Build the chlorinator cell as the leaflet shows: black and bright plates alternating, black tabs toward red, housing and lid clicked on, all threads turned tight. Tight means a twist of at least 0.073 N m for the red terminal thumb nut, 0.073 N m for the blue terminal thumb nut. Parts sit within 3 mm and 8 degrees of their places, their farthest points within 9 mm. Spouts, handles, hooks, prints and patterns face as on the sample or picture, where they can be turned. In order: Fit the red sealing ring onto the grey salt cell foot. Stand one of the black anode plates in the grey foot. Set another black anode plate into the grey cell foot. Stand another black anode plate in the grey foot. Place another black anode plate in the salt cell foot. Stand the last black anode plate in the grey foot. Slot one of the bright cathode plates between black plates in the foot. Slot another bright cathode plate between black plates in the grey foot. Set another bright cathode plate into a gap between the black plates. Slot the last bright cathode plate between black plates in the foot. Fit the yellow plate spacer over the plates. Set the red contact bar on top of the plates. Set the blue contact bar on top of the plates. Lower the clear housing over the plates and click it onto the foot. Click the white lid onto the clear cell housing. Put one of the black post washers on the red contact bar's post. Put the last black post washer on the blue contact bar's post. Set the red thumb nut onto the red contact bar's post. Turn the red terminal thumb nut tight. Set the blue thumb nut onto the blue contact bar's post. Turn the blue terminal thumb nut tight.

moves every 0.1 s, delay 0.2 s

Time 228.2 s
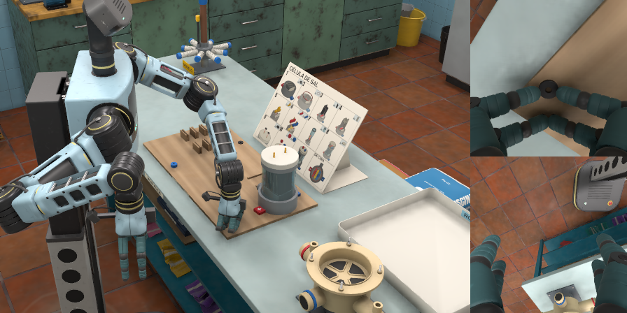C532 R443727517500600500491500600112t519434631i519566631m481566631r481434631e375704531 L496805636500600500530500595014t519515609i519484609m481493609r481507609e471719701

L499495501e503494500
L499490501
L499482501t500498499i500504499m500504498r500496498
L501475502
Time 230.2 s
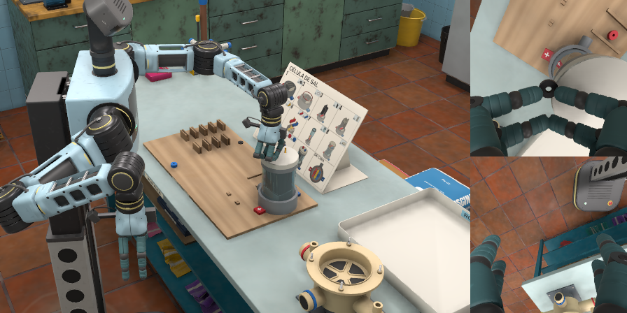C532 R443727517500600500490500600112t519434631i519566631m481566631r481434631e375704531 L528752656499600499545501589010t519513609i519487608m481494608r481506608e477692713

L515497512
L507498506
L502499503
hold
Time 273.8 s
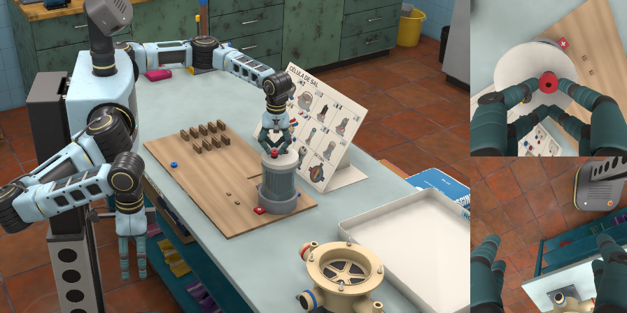C532 R443727517500600500491500600112t519434631i519566631m481566631r481434631e375704531 L530750669500600501400500504020t519518631i519482631m481494628r481507628e474691721

Lt500506500m500488502r500512502
Lt500502501i500498500m500488503r500511503
L499499501r500508502
L498499501500492500500m500495502r500505502
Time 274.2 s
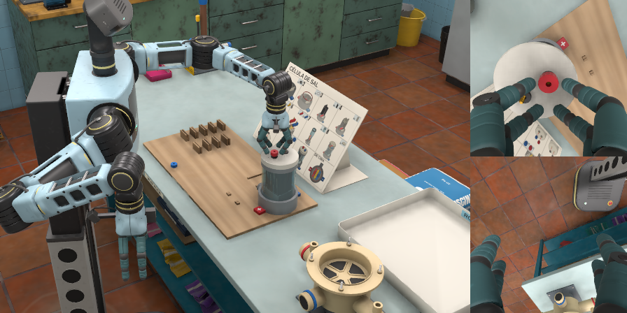C532 R443727517500600500491500600112t519434631i519566631m481566631r481434631e375704531 L530749669500600500400500505031t519524631i519476631m481484629r481516629e474691721

L495499501500476500500m500497501r500504501
L492499500500457500500
L489500498500440500500e498496505
L488500496500430500500m500499500e498497504
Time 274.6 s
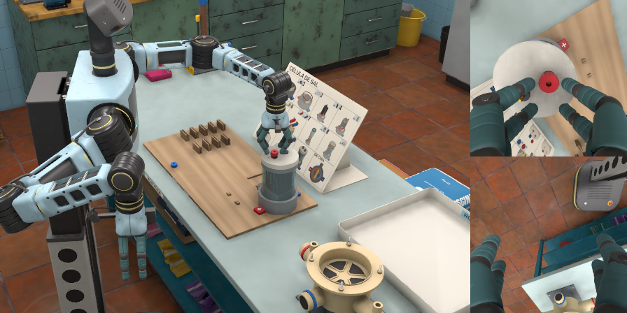C532 R443727517500600500491500600112t519434631i519566631m481566631r481434631e375704531 L530749669500600501400500491031t519523631i519476631m481478631r481522631e474691721

L489499493500424500500
L491499492500422500500
L493500490500421500500
L495500489500421500500
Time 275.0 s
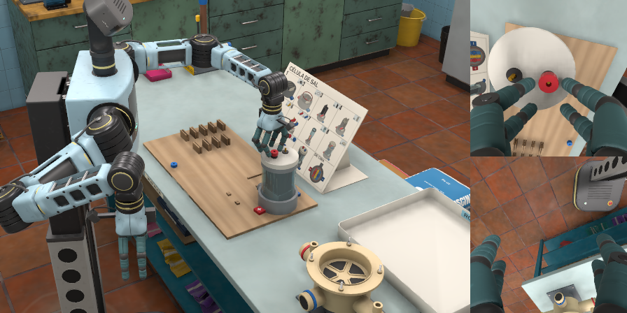C532 R443727517500600500491500600112t519434631i519566631m481566631r481434631e375704531 L527749668500600500433500426030t519523631i519476631m481477631r481523631e474690723

L497499488500420500500
L500499488500420499500
L503499489500420499500
L505499490500421500500
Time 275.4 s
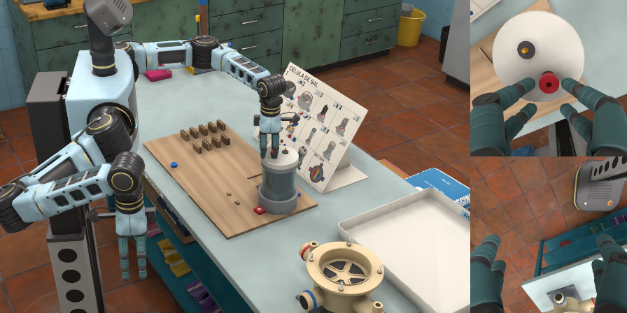C532 R443727517500600500491500600112t519434631i519566631m481566631r481434631e375704531 L526749664499600500501500400030t519523631i519476631m481477631r481523631e474691721

L508499492500421500500
L509499494500421500500
L510500497500421500500
L511500500500421500500
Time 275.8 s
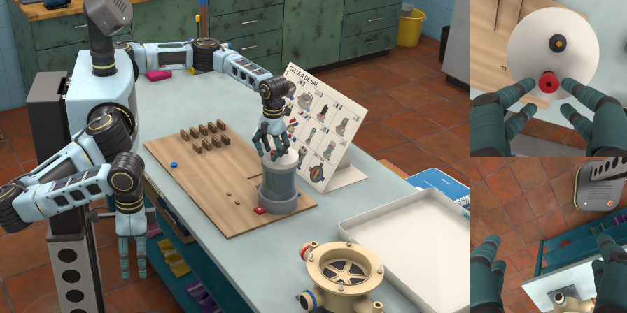C532 R443727517500600500491500600112t519434631i519566631m481566631r481434631e375704531 L528749661500600500583500445030t519523631i519476631m481477631r481523631e475691717

L511500502500421500500
L511499504500420500500
L510499507501420499500
L508499508501424499500
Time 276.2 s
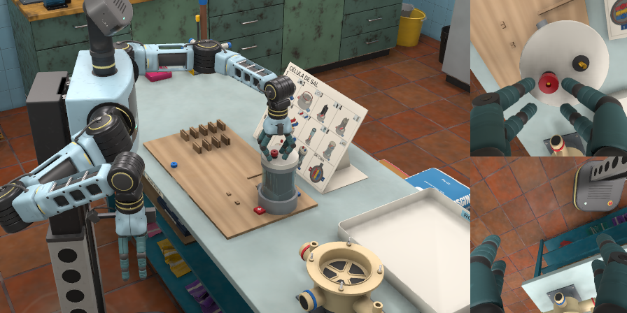C532 R443727517500600500491500600112t519434631i519566631m481566631r481434631e375704531 L531749660500600500599500516030t519523631i519476631m481477631r481523631e476692714

L506499509500432499500
L503499508500448500500
L501499506500468500500
hold
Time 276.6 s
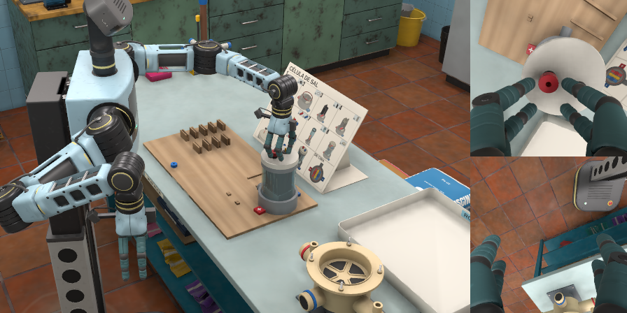C532 R443727517500600500491500600112t519434631i519566631m481566631r481434631e375704531 L534749662500600500548500588030t519523631i519476631m481477631r481523631e477692713

hold
hold
hold
hold
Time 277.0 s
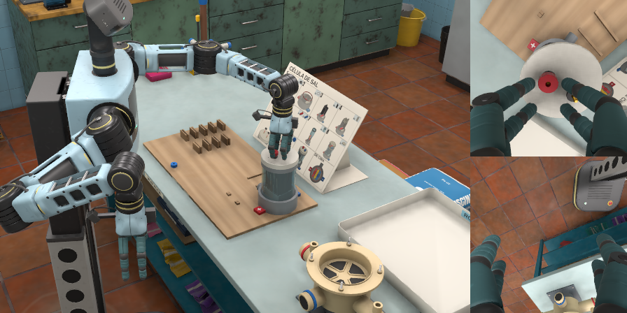C532 R443727517500600500491500600112t519434631i519566631m481566631r481434631e375704531 L535749663500600500529500596030t519523631i519476631m481477631r481523631e477692713

L499501501t500494500i500506500m500505500r500490500
L499502500
Lt500494500i500506500m500505500r500495500
Lt500494500i500506500m500505500r500496500
Lt500499499i500501499m500505500
L499500501499502500500t500497499i500503499m500501500r500499500
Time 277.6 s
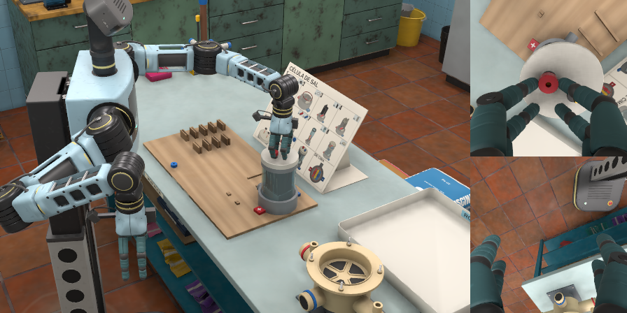C532 R443727517500600500491500600112t519434631i519566631m481566631r481434631e375704531 L535749663500600500529500596021t519518632i519481632m481481631r481515631e477692713

L498500499499516500500t500491496i500514495m500510496r500490496
L496500496499534500500t500484494i500524490m500519491r500481491
L494500493500554500500t500479491i500531485m500525487r500475486
L491500493500567500500t500480491m500518490r500482489
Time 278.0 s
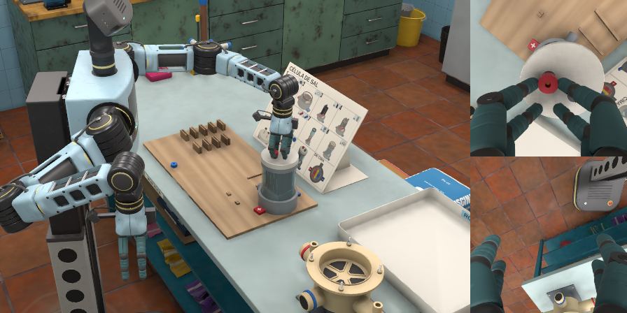C532 R443727517500600500491500600112t519434631i519566631m481566631r481434631e375704531 L535750663500600500533500594019t519517631i519481631m481486631r481513630e477692713

L489499493500575500500r500484491
L487499495500579500500t500482492i500528486m500514492r500486492
L486499498499580500500t500483493i500528487
L486500501499581500500m500513493r500486493
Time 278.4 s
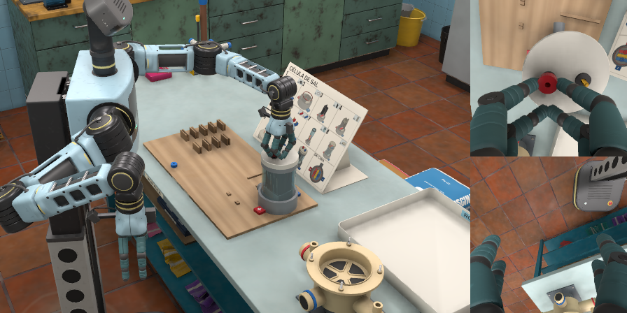C532 R443727517500600500491500600112t519434631i519566631m481566631r481434631e375704531 L533750660500600500583500556017t519515631i519482631m481494627r481504627e477692713

L486500504499581500500i500527487
L487500506500579500500r500487493
L490500507500568500500
L492500507500555500500
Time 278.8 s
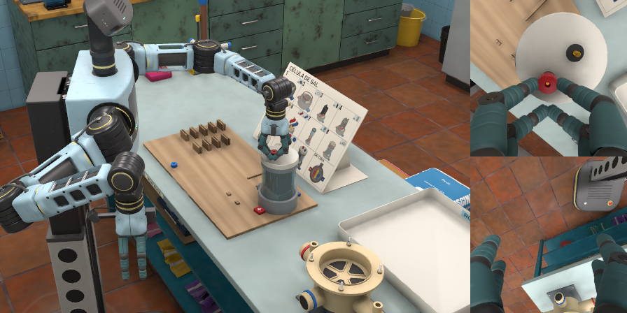C532 R443727517500600500491500600112t519434631i519566631m481566631r481434631e375704531 L529750660500600500596500472017t519515631i519482631m481494627r481505627e476692716

L494499507500545500500
L495499506500539500500t500484494i500526488m500512494r500488493
L496499506500537500500
L497500507500537500500
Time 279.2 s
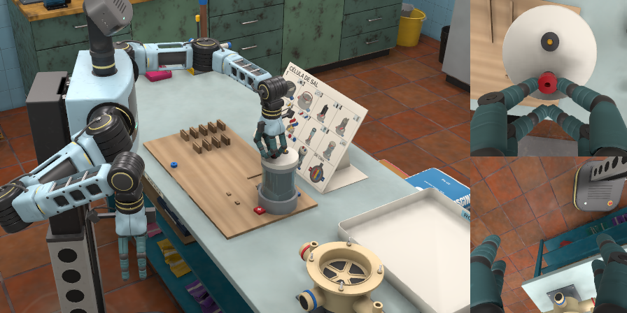C532 R443727517500600500491500600112t519434631i519566631m481566631r481434631e375704531 L526750662500600500558500418017t519515631i519482631m481494627r481505627e475692719

L498500507500537500500
L498500507499537500500t500484494i500525489m500511494r500489494
L498500507499536500500t500485494
L499500507500536500500
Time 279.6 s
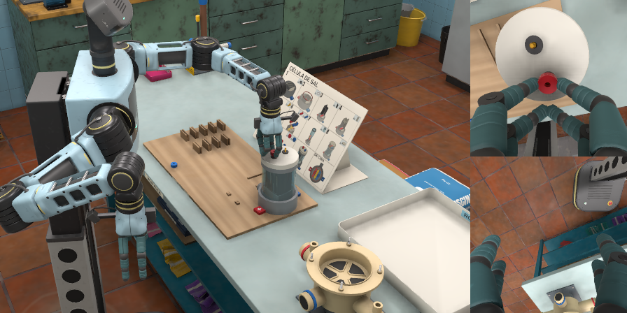C532 R443727517500600500490500600112t519434631i519566631m481566631r481434631e375704531 L526750663500600500521500402017t519516631i519482631m481494627r481505627e474691720

L500499507500536500500
L501499507500537500500
L501500507500537500500
L501500507500537500500
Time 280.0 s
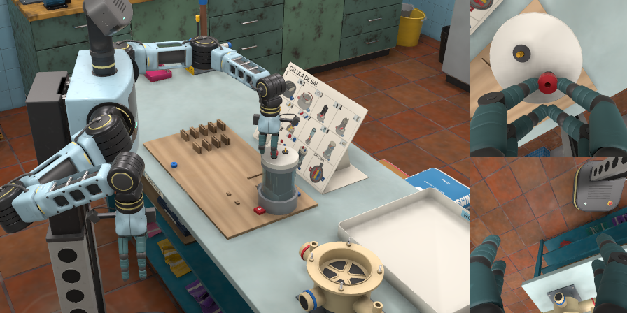C532 R443727517500600500491500600112t519434631i519566631m481566631r481434631e375704531 L525750665500600500481500402018t519516631i519482631m481493627r481505627e474691722

L502500506500537500500
L503499506500536500500
L503499505500536500500
L503499505500536500500
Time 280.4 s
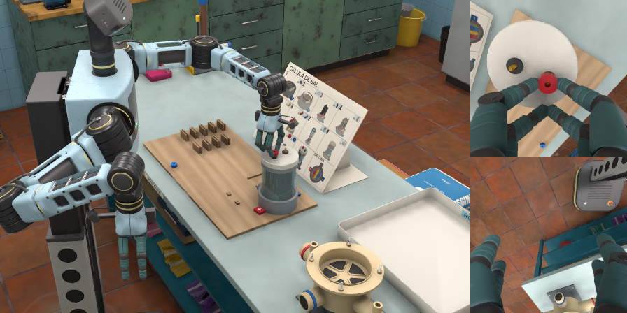C532 R443727517500600500491500600112t519434631i519566631m481566631r481434631e375704531 L526750667500600500444500417018t519516631i519482631m481493627r481505627e474691723

L504500505500537500500
L504500504500537500500
L504499503500537500500
L505499503500537500500
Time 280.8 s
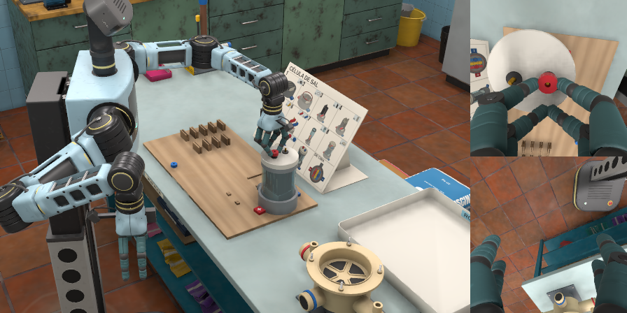C532 R443727517500600500491500600112t519434631i519566631m481566631r481434631e375704531 L528750668500600500417500445018t519516631i519482631m481493627r481505627e474691722

L505499502500537500500
L505499502500535500500
L503500501500525500500
hold
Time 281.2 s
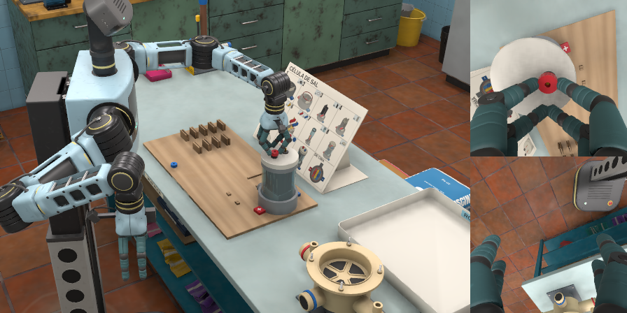C532 R443727517500600500491500600112t519434631i519566631m481566631r481434631e375704531 L529750669500600501402500482018t519516631i519482631m481493627r481505627e474691722

L500500501499506500500
hold
hold
hold
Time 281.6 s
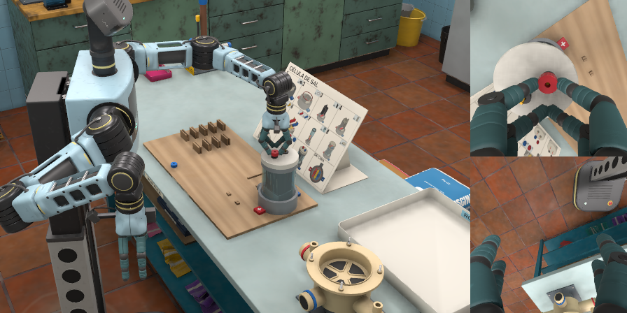C532 R443727517500600500491500600112t519434631i519566631m481566631r481434631e375704531 L530750669500600501400500504018t519516631i519482631m481493627r481505627e474691721

Lt499489496i501519492m500508496r500492496
Lt500496499i500507498m500503499r500497499
Lt500501500i500499500m500499500r500501500
Lt500503500i500497500m500497500r500503500
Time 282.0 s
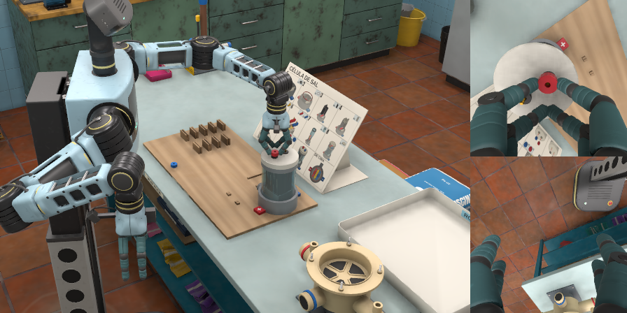C532 R443727517500600500491500600112t519434631i519566631m481566631r481434631e375704531 L530750669499600500400499505018t519516631i519482631m481493628r481505627e474691721

Lt500505500i500495500m500495500r500505500
Lt500507500i500493500m500489502r500513502
Li500496500m500489503r500513503
L498499501t500502500i500500499m500490503r500512503
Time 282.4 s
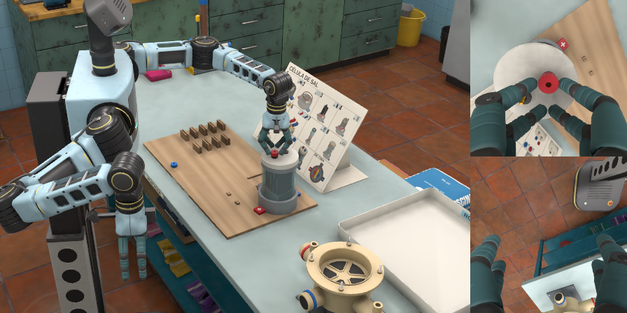C532 R443727517500600500491500600112t519434631i519566631m481566631r481434631e375704531 L531750669499600500400499504026t519520631i519478632m481489628r481509628e474691721

L498499501500497499500
L496499501500484499500m500496501r500504501
L493499500500467500500
L490499499500448500500r500502500e499496504
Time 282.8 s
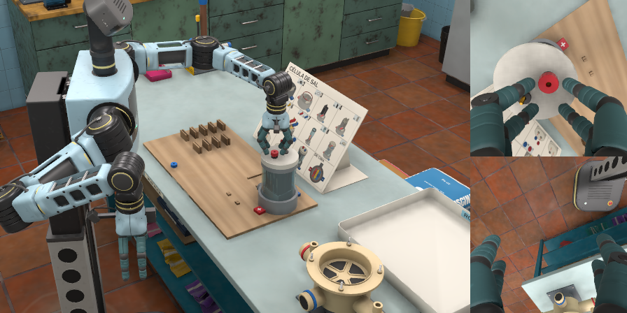C532 R443727517500600500491500600112t519434631i519566631m481566631r481434631e375704531 L530750669500600500400500503031t519524631i519476631m481479631r481521631e474691721

L489499497500434500500m500499500
L489499495500426500500r500501500
L490499493500422500500
L491500491500421500500
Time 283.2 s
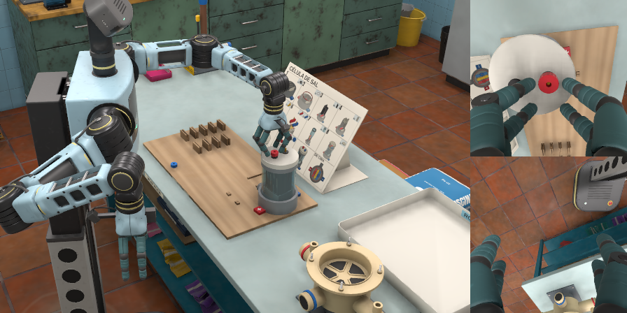C532 R443727517500600500491500600112t519434631i519566631m481566631r481434631e375704531 L528750668500600500413500450031t519524631i519477631m481477631r481523631e474691722

L493500489500421500500
L496500488500421500500
L499499488500421500500
L502499489500420500500
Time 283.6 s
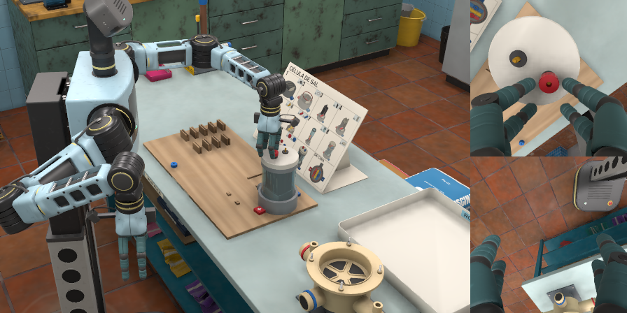C532 R443727517500600500491500600112t519434631i519566631m481566631r481434631e375704531 L526750665500600500480500402031t519524631i519477631m481477631r481523631e474690722

L504499490500420500500
L507499491500420500500
L509499493500421500500
L510499495500421500500
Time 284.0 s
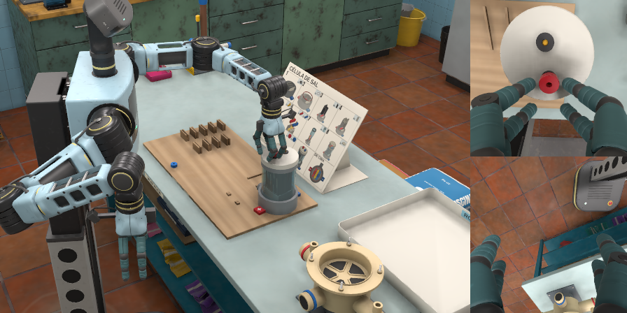C532 R443727517500600500491500600112t519434631i519566631m481566631r481434631e375704531 L527750661500600500562500421031t519524631i519477631m481477631r481523631e475691719

L511499498500421499500
L511499500500421499500
L511499503500421500500
L510500506500420500500
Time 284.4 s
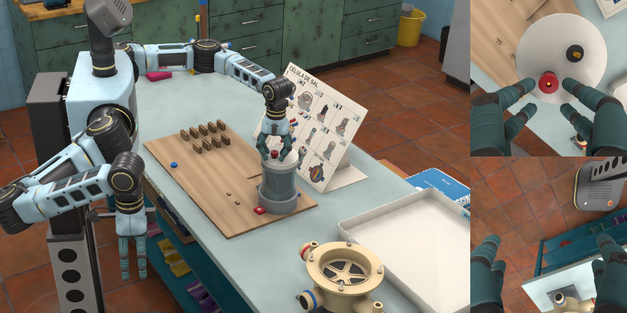C532 R443727517500600500491500600112t519434631i519566631m481566631r481434631e375704531 L530749660500600500600500495031t519524631i519477631m481477631r481523631e476691715

L509500508500422500500
L507500509500428500500
L504499509500438500500
L502499507500458500500
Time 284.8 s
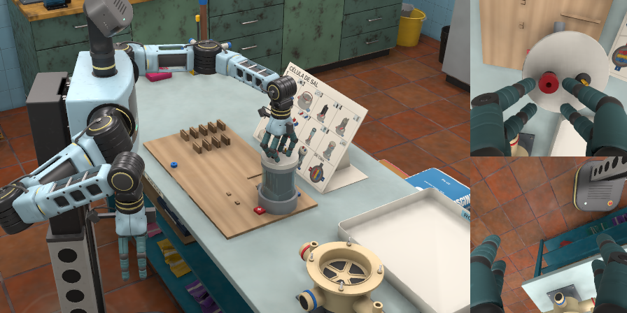C532 R443727517500600500491500600112t519434631i519566631m481566631r481434631e375704531 L534750661500600500569500572031t519524631i519477631m481477631r481523631e477692713

L500499505500476500500
hold
hold
hold
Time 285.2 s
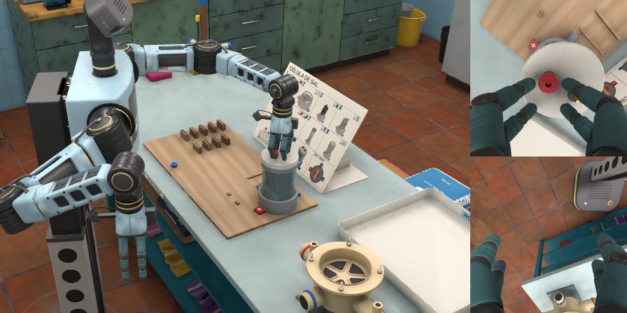C532 R443727517500600500491500600112t519434631i519566631m481566631r481434631e375704531 L535749663500600500530500595031t519524631i519477631m481477631r481523631e477692713

hold
L499500501t500494500i500505501m500505500r500494500
L499501501i500510501r500490500
Lt500494500m500505500r500495500
Lt500494500i500502500m500505500r500495500
